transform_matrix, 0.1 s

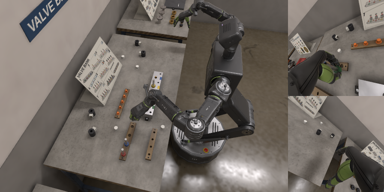R 334 -471 219, -1 -1 -100, 100 0 -1, 96, tips 15 -12 123, 23 106 124, 6 106 125, -10 40 66, -21 39 60. L 491 381 96, 2 1 -100, -82 -57 -2, 19, tips 16 -29 124, 24 -62 125, 6 -65 125, -10 -42 56, -22 -42 51. Base. Camera 281 1034 1212, 15 -59 -80, -97 -24 -1
right matrix: 0.001 1.000 -0.008 0.334 1.000 -0.001 -0.006 -0.471 -0.006 -0.008 -1.000 0.219; gripper: 0.096; thumb: 0.015 -0.012 0.123; index: 0.023 0.106 0.124; middle: 0.006 0.106 0.125; ring: -0.010 0.040 0.066; little: -0.021 0.039 0.060
left matrix: 0.574 -0.819 0.015 0.491 -0.819 -0.574 0.008 0.381 0.002 -0.017 -1.000 0.096; gripper: 0.019; thumb: 0.016 -0.029 0.124; index: 0.024 -0.062 0.125; middle: 0.006 -0.065 0.125; ring: -0.010 -0.042 0.056; little: -0.022 -0.042 0.051
base: 0.000 0.000 0.000

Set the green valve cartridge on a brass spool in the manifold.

right matrix: 0.001 1.000 -0.009 0.334 1.000 -0.001 -0.004 -0.471 -0.004 -0.009 -1.000 0.219; middle: 0.005 0.106 0.125
left matrix: 0.799 -0.602 0.002 0.482 -0.602 -0.799 0.009 0.354 -0.003 -0.008 -1.000 0.099; gripper: 0.005; thumb: 0.016 -0.050 0.117; index: 0.022 -0.053 0.122; middle: 0.006 -0.053 0.120; little: -0.021 -0.042 0.051
